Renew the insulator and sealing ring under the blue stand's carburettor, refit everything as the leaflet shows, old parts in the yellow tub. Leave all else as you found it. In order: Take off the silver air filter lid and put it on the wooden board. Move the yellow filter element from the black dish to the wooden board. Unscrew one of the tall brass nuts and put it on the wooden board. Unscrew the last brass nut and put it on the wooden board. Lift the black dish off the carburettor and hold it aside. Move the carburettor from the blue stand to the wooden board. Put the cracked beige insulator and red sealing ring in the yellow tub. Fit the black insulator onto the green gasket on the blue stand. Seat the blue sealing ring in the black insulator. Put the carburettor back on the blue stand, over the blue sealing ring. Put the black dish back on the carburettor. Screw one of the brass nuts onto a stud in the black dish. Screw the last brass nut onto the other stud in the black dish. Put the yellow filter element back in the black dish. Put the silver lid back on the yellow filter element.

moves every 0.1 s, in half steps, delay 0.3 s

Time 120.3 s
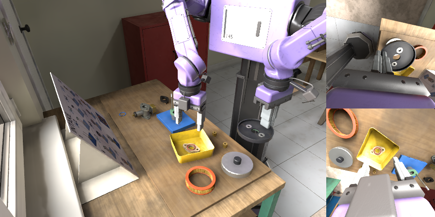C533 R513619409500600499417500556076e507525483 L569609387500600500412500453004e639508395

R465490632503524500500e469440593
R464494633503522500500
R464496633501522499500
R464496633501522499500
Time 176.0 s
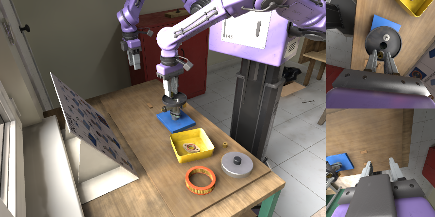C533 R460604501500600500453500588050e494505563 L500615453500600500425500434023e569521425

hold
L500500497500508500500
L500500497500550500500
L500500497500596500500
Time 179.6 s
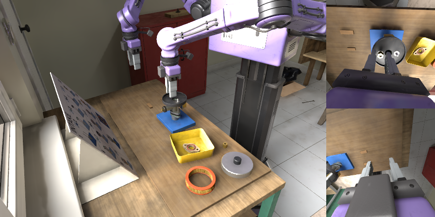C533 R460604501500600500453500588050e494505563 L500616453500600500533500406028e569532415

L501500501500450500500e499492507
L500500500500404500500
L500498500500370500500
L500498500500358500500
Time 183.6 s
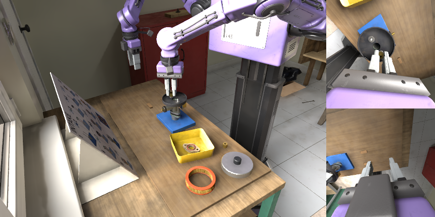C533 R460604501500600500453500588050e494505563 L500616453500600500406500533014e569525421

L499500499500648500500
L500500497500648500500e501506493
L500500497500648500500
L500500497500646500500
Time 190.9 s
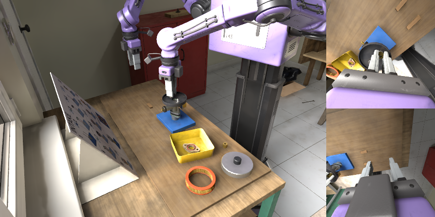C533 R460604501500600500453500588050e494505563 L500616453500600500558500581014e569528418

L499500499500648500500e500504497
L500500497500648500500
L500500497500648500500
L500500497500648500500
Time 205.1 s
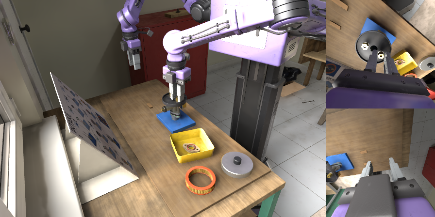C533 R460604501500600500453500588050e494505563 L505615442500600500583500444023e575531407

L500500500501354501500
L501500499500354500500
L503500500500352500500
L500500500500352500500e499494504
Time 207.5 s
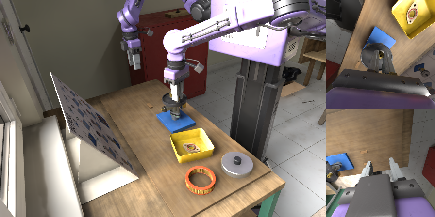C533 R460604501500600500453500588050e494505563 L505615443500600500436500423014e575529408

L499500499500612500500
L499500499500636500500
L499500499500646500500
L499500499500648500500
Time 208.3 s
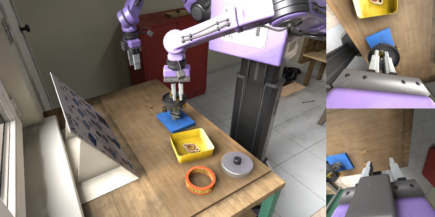C533 R460604501500600500453500588050e494504563 L506615443500600500402500519014e575529408

L497500497501648501500e500500500
L496500499501648501500
L496500499500650503500
L496500499500650503500
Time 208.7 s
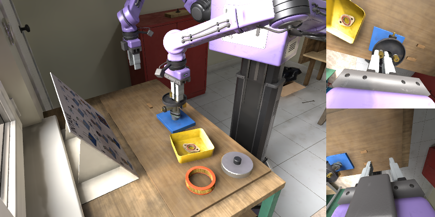C533 R460604501500600500453500588050e494504563 L506615442501600500451500587014e575530407

L496500499500648503500
L496500499500648500500
L497500500500648500500
L497500500500648500500
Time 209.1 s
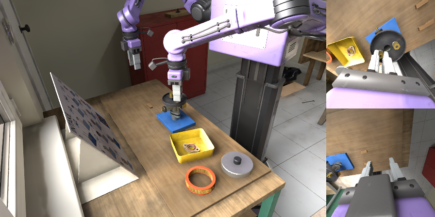C533 R460604501500600500453500588050e494505563 L506615442500600500536500593014e575530407

L497500500501648501500
L497500500501650501500e499498501
L497500500500650500500
L499500501500650500500
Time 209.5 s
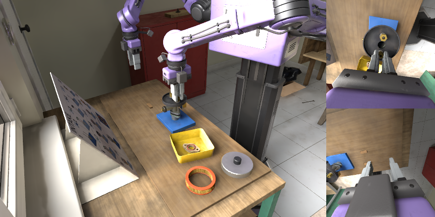C533 R460604501500600500453500588050e494505563 L506615442500600500594500533014e576531407

L499500501500648500500
L499500501500648500500
L499500501500626500500
L499500501500580500500
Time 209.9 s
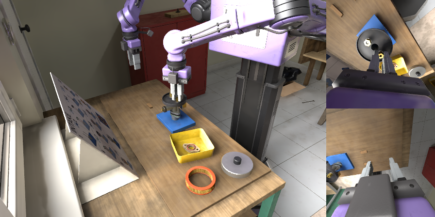C533 R460604501500600500453500588050e494505563 L506615442500600500586500449014e576530407

hold
hold
hold
hold
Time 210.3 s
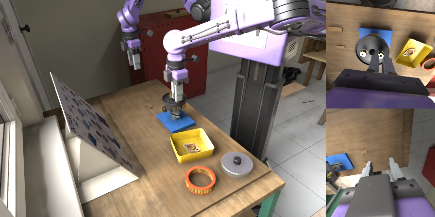C533 R460604501500600500453500588050e494505563 L505615442500600500536500407014e576531407

L500500500500500500515
L500500500500500500509
hold
hold
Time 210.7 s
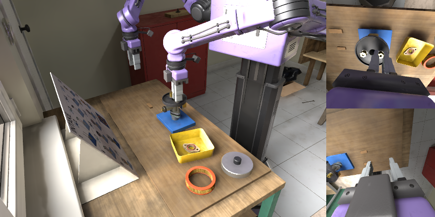C533 R460604501500600500453500588050e494505563 L505615442500600500534500406015e575531407

L500500500500478500500
L500500500500432500500
L500500500500388500500
L500500500500364500500e500494503
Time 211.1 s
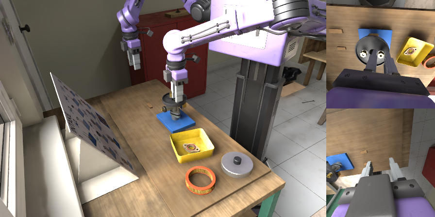C533 R460604501500600500453500588050e494505563 L505615442500600500535500406023e575531407

L500500500500356500500
L500498500500354500500
L501498499500352500500
L501500499500352500500
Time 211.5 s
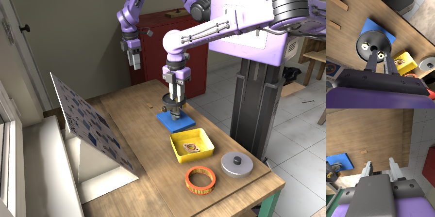C533 R460604501500600500453500588050e494504563 L505615442500600500583500444023e575531407

L501500499499352501500
L500500500499354501500
L500500500499354501500
L500500500500354500500e500496503
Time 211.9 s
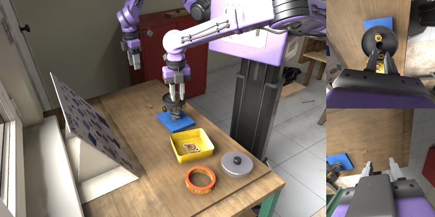C533 R460604501500600500453500588050e494504563 L505615442501600500596499528023e575531407

L500500500501352501500
L500500500500352500500
L501500501500352500500
L501500501500354500500
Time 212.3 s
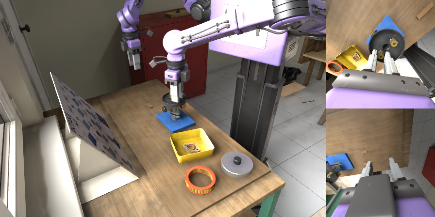C533 R460604501500600500453500588050e494504563 L505615442500600500540500591023e575531407

L500500500500354500500e500494503
L500498500500354500500
L500498500500352500500
L500500500500352500500
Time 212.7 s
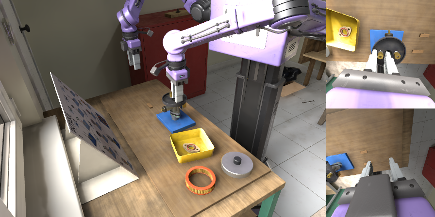C533 R460604501500600500453500588050e494505563 L505615442500600500456500590023e575530407

L501500499500352500500
L501500499500354500500
L501500499500354500500e499492507
L500500500500354500500
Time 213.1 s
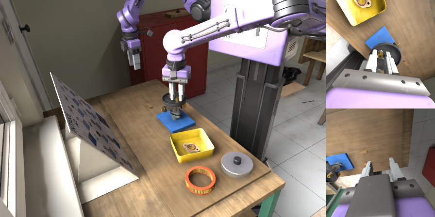C533 R460604501500600500453500588050e494504563 L505615442500600500403500524023e575529408

L500500500500374500500
L500500500500420500500
L500500500500464500477
hold
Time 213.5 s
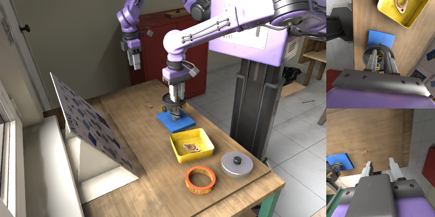C533 R460604501500600500453500588050e494505563 L505615442500600500419500441023e575528408

hold
hold
L499500499500522500500
L499500499500568500500
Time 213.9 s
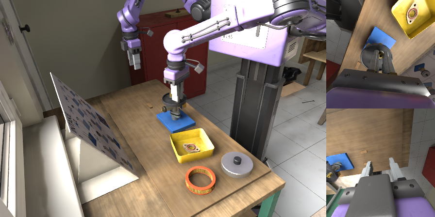C533 R460604501500600500453500588050e494505563 L506615442500600500436500423014e575528409

L499500499500612500500
L499500499500638500500
L499500499500646500500
L499500499500648500500
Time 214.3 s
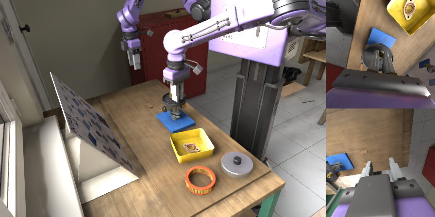C533 R460604501500600500453500588050e494505563 L506615442500600500421500438014e575528408

L499500499500648500500
L499500499500650500500
L497500497500650500500e499498501
L497500497500650500500
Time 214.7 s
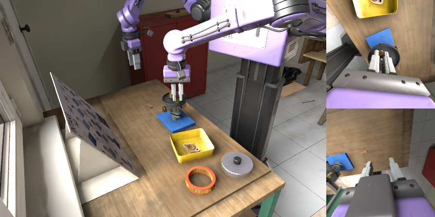C533 R460604501500600500453500588050e494505563 L506615443500600500402500518014e575530408

L497500497500648500500
L496500499500648500500
L496500499501650501500
L496500499501650501500
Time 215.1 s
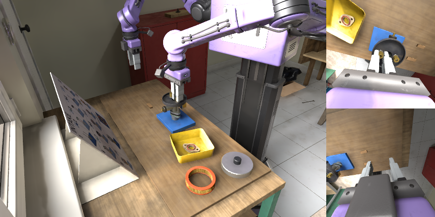C533 R460604501500600500453500588050e494504563 L506615442501600500451500587014e575530408

L497500500501650501500
L497500500501648501500
L497500500501650501500
L497500500501650501500
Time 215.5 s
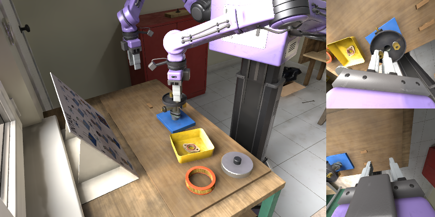C533 R460604501500600500453500588050e494504563 L506616442501600500535500594014e575530407

L497500500501650501500
L497500500500648500500e500496503
L497500500500648500500
L497500500500650500500
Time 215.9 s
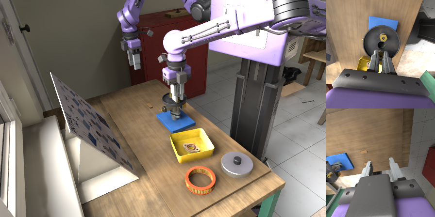C533 R460604501500600500453500588050e494504563 L506616442500600500594500533014e575531407

L497500500500650500500
L497500500500650500500
L499500501500628500500
L500500500500582500500
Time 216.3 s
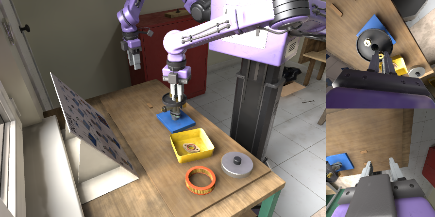C533 R460604501500600500453500588050e494505563 L506616442500600500586500449014e575531407

hold
hold
hold
hold
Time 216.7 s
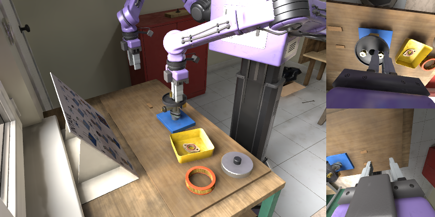C533 R460604501500600500453500588050e494505563 L506616442500600500537500407014e575531407

L499500499500500500515
L499500499500500500509
hold
hold
L501498501500478500500
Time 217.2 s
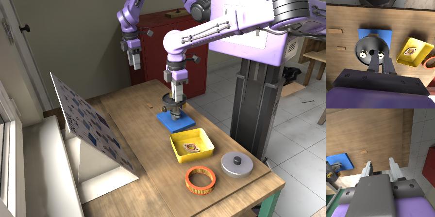C533 R460604501500600500453500588050e494505563 L505616442500600500535500406019e575531407

L501498501500434500500
L501498501500390500500
L500500500500364500500e500496503
L500500500500356500500
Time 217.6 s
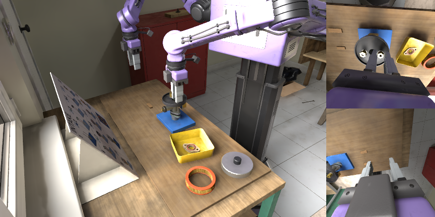C533 R460604501500600500453500588050e494505563 L505616442500600500537500407023e575531407

L500500500500354500500
L500500500501352501500
L500500500500352503500
L500500500499352501500
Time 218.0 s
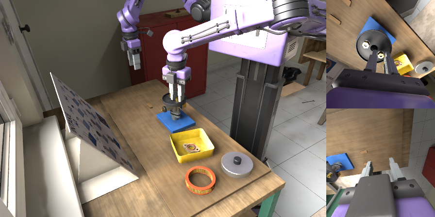C533 R460604501500600500453500588050e494505563 L505616442500600500589499454023e575531407

L500500500500354500500e499494504
L500500500500354500500
L500500500500352500500
L501500499500352500500
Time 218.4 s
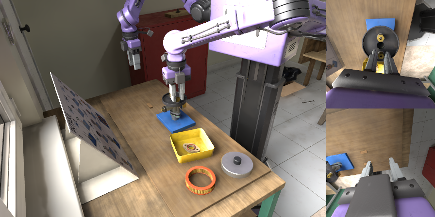C533 R460604501500600500453500588050e494505563 L505616442500600500592500538023e576531407

L501500499500352500500
L501500499500354500500
L500500500500354500500
L500498500500352500500e499494504
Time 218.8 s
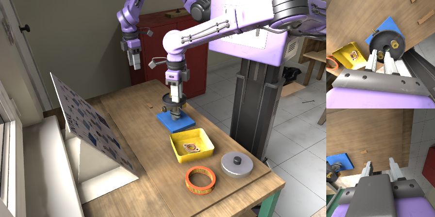C533 R460604501500600500453500588050e494505563 L505616442500600500530500595023e575530407

L500498500500352500500
L500500500500352500500
L500500500500354500500
L500500500500354500500
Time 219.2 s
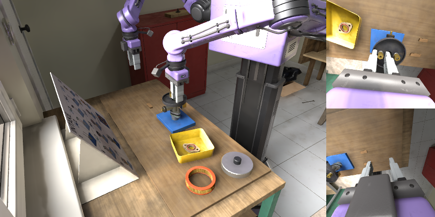C533 R460604501500600500453500588050e494505563 L505616442500600500446500584023e575530407

L500500500500354500500
L500500500500352500500e500490506
L500500500500352500500
L501500501500374500500
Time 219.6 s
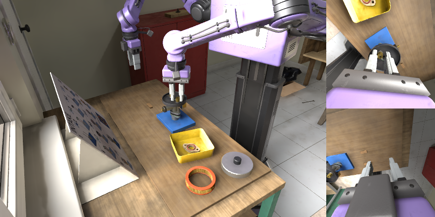C533 R460604501500600500453500588050e494505563 L505616442500600500401500513023e575530408

L501500501500422500500
L501500499500464500477
hold
hold
